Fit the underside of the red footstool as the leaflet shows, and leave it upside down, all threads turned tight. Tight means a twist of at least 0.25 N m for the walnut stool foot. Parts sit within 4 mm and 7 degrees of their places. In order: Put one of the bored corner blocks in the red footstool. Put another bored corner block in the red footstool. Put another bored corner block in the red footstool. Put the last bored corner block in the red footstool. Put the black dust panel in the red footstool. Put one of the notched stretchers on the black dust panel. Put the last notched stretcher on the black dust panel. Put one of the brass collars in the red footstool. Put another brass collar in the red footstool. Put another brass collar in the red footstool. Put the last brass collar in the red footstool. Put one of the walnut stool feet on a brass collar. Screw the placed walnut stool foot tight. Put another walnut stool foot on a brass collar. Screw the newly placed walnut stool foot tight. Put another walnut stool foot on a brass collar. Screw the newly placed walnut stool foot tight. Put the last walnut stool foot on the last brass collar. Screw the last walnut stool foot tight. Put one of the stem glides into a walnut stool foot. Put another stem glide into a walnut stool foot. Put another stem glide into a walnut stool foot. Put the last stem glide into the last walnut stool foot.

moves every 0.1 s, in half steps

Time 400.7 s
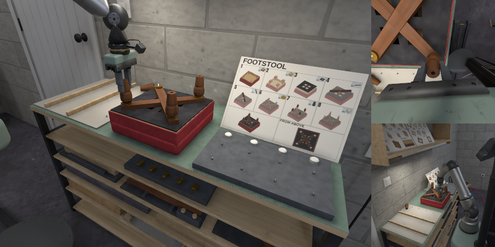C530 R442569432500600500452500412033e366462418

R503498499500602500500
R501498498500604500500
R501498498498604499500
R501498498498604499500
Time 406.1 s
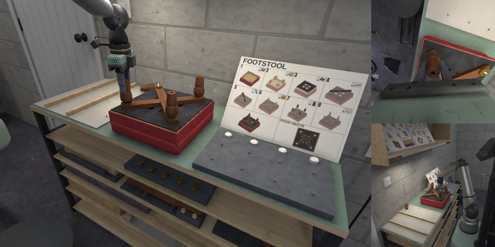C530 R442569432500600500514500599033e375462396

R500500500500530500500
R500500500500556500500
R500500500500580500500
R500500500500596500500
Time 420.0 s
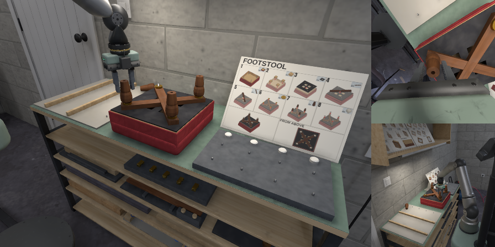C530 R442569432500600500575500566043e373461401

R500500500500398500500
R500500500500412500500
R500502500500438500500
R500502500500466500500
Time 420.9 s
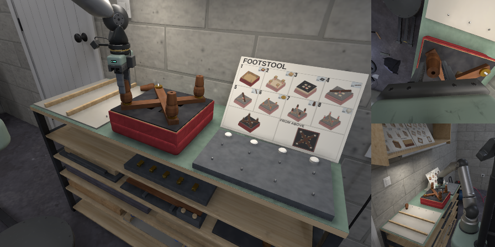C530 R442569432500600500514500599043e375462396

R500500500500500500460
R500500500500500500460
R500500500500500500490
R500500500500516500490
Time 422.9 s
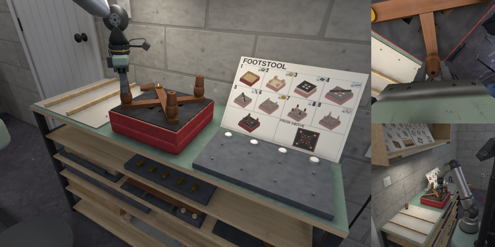C530 R442570432500600500511500401032e368462415

R500500500500604500500
R500500500500602500500
R501500498500602500500
R501500498500602500500
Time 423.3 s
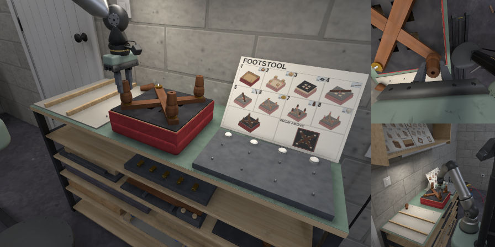C530 R442570432500600500436500423032e366463420

R501500498500604500500
R501500498498604499500
R501500498498602499500
R501500498500604500500
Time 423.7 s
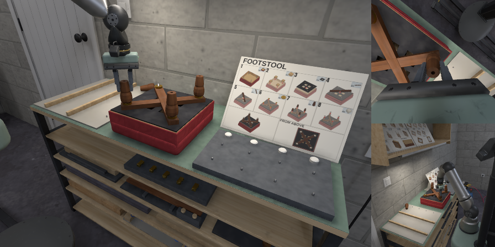C530 R442570432500600500400500491032e364465427

R501500498500606500500
R500500500498596499500
R501500503498578499500
R502500501500550500500
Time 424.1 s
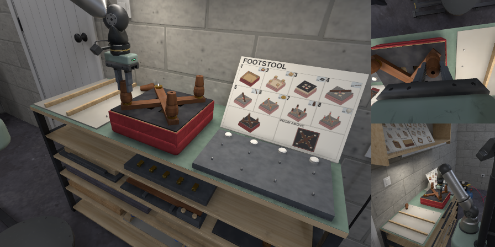C530 R442570432500600500417500556033e362468433

R501500498500524500500
R499500497500510500500
hold
hold
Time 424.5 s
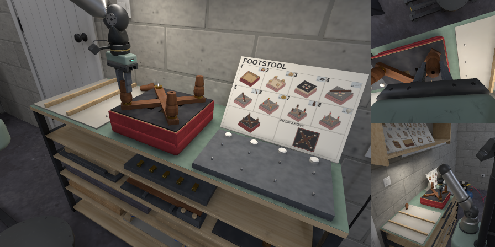C530 R442569432500600500423500564033e362468434

R499500497500504500521
hold
hold
hold
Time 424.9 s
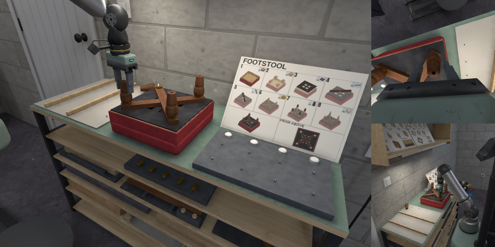C530 R442569432500600500424500565054e362468434

R499482502
R499446502
R500416504498498499500
R499402511497492501500
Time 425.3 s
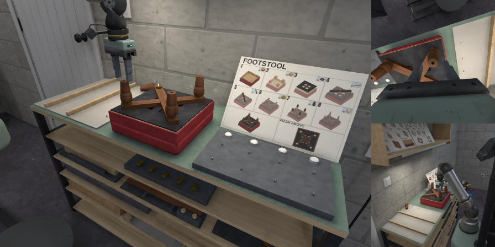C530 R442556432501600499423501564054e358465431

R494420532493476506500
R489462561484454510500
R489504585479440512500
R489534590476436509500
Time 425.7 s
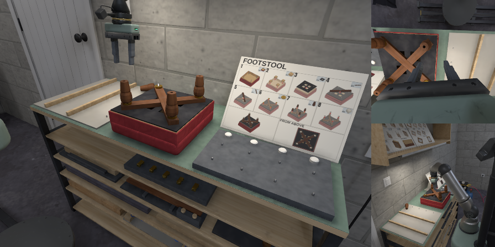C530 R440550447496599486405501532054e357466435

R490548588475434506500
R491552591476434504500
R494552590476434500500
R494552590476434495500
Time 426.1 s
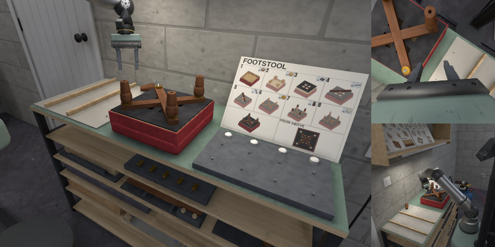C530 R438560464504595469401500487054e356477448

R495550592477436492500
R497550593478436490500
R498548594479434488500
R499550597481434484500
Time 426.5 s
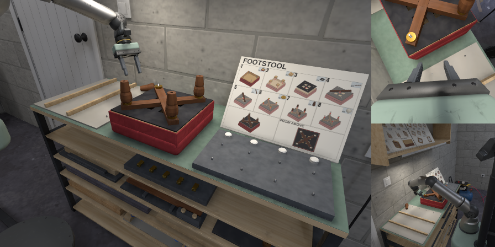C530 R438572488532586461424500435054e351488461

R499548597484436482500
R498548598487434481500
R499548601489434477500
R499548603491434476500
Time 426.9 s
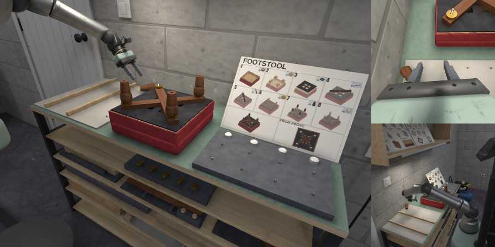C530 R438583510562575477465499406054e342498470

R497546602496436476500
R496542595498440477500
R495534577500452480500
R497522554501466487500
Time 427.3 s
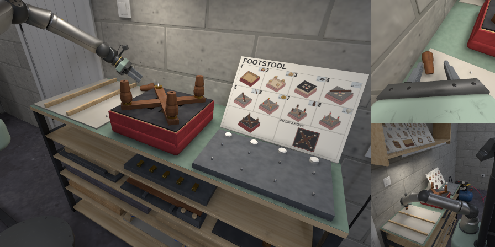C530 R436592530577564504505499400054e333508476

R499510530503480493500
R501504512
R501500503501498498500
hold
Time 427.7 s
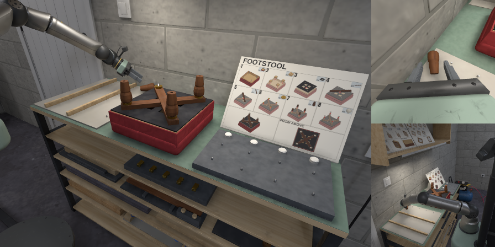C530 R437593532578562509512500401054e331511477

hold
hold
hold
R503502499
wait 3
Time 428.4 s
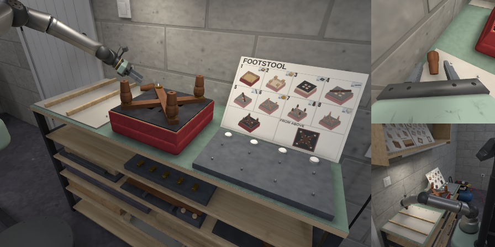C530 R437593532578562509511500401054e331511477

R508524502
R516546503
R519552502
R515544500
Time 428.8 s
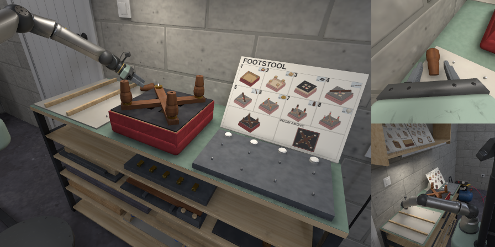C530 R440601533578562509511500401054e334518479

R511536501
R507524503
R504512500
hold
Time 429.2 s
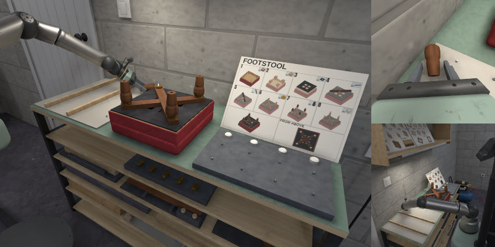C530 R442607533578562509511500401054e336523480

hold
hold
R500500500499500502460
R500500500499500502460
R500500500500500500460
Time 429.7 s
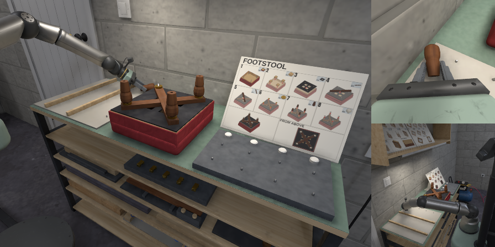C530 R442607533577563509511500401033e336522479

R499500502500500500490
R499480502500500500490
R500448500502500501490
R502418496500494504500
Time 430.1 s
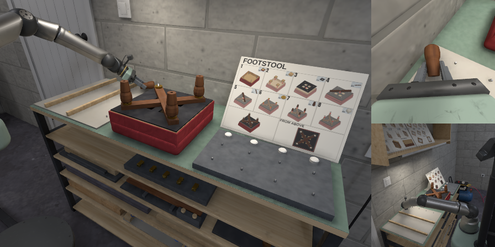C530 R442601533577563509511500401033e336518478

R504404491498488508500
R508408482496478518500
R510422474492466527500
R513440466489456533500
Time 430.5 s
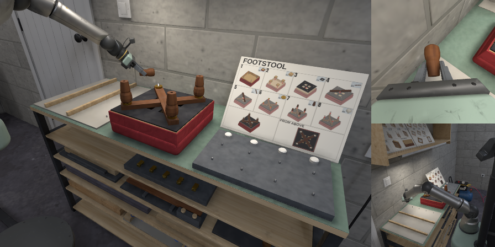C530 R443582529566573519528499404033e347493465

R512462466487452534500e625422388
R512476466485452533500
R510486465481452531500
R512486459478450529500
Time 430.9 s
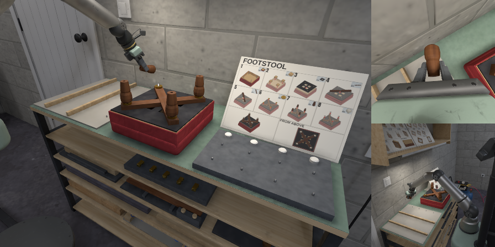C530 R445576521538588528561499421033e372482443

R513490458476450528500
R514492456472450527500
R516490452469450523500
R516490452467452518500
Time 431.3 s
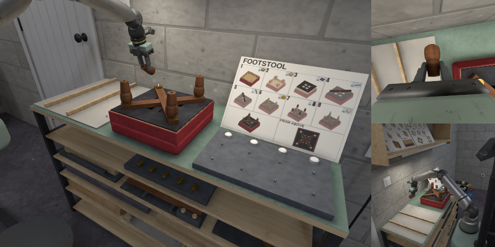C530 R448573511510598517587500450033e387488434

R516490450466452515500
R517490448465452513500
R522490448463452509500
R522488448461450504500
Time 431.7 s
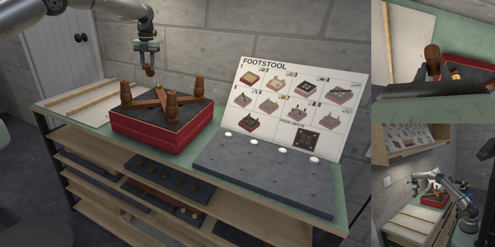C530 R452570501499600496598500481033e392500438

R523488451462450502500
R524486449461452498500
R527486451461452493500
R529482452463452489500
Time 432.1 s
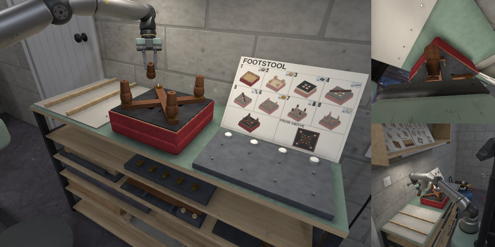C530 R458566489508593465597500523032e391505444

R528482454465452486500
R530482454466450484500
R531482457469450481500
R528484462473456481500
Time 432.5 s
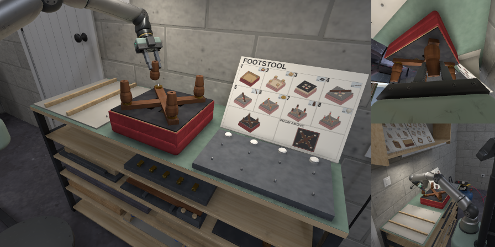C530 R464563479531582451584500554032e385494442

R520486472482468483500
R514492484488480488500
R505496494495490496500
hold
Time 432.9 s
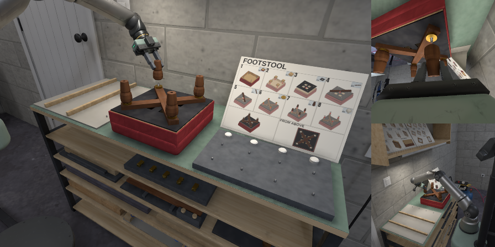C530 R468560474550571451570500571032e381487440

R500500500500500500500
hold
R500504500
R499512502499500497500
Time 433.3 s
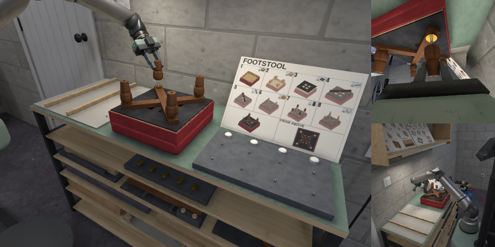C530 R468560474550571451570500571032e381487440

R499520502
R499518502
R500514500
R500514500
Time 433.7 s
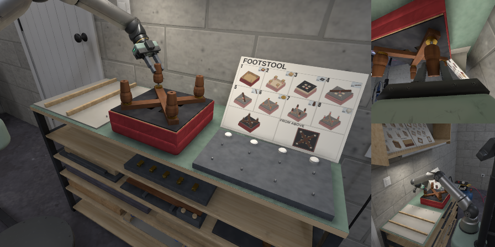C530 R468564474551570450570500571032e381489441

R500514500
R500512500
R499510502
hold
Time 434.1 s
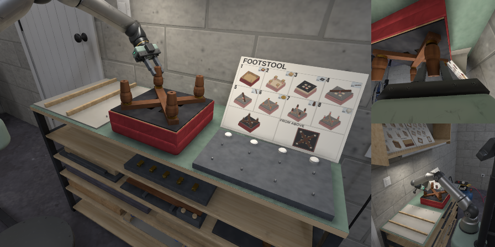C530 R468567474551570450570500571032e382490442

hold
R500504500500500500515
hold
hold
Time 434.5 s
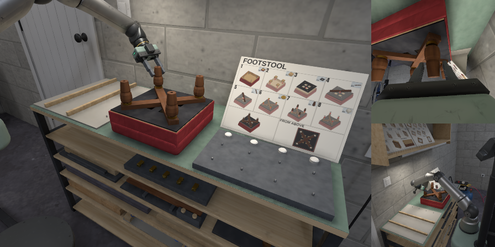C530 R468567474551570450570500571047e382490442

R500498500
R500500500507498508500
R500502500520492523500
R502502501531484534500
